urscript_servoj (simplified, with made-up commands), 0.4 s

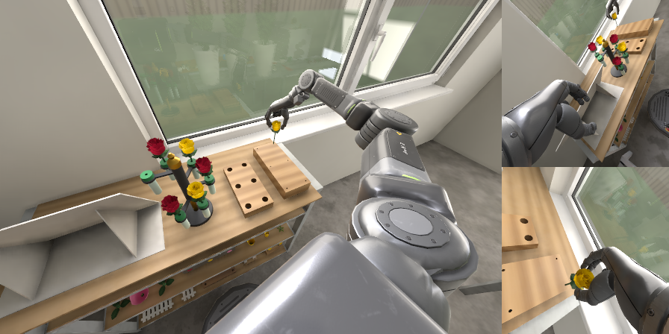R joints 74 68 -66 60 105 -66 -44, 527 -522 168, 0 0 -100, 86 50 0, 41, tips 15 18 125, 24 74 125, 6 74 125, -9 41 61, -21 40 55. L joints 107 80 -62 118 116 -90 2, 313 297 403, 0 0 -100, -71 71 0, 46, tips 15 -16 124, 24 -77 125, 6 -78 125, -10 -40 66, -21 -39 59. Torso joints 376. Base. Head -35 47. Camera 57 -47 589, 56 -40 -73, -58 -82 0
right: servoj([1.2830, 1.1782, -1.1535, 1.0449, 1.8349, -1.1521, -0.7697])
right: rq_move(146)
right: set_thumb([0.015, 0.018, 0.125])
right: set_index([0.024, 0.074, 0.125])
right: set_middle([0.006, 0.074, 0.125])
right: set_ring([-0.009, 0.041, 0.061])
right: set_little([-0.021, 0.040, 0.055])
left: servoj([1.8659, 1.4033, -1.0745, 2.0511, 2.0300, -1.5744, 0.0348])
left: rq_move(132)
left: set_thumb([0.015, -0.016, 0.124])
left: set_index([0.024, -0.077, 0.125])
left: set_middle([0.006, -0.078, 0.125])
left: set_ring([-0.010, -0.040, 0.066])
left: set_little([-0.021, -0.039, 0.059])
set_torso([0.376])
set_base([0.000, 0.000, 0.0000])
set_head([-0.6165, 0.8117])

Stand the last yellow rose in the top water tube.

right: servoj([1.4429, 1.1740, -1.1920, 1.0362, 1.8088, -1.2653, -0.7175])
right: rq_move(186)
right: set_thumb([0.015, 0.021, 0.124])
right: set_index([0.024, 0.072, 0.125])
right: set_middle([0.006, 0.072, 0.124])
right: set_ring([-0.010, 0.041, 0.061])
left: servoj([1.8646, 1.4045, -1.0753, 2.0523, 2.0294, -1.5726, 0.0340])
left: rq_move(131)
left: set_middle([0.006, -0.077, 0.125])
left: set_little([-0.021, -0.040, 0.059])
set_base([0.000, 0.000, -0.0003])
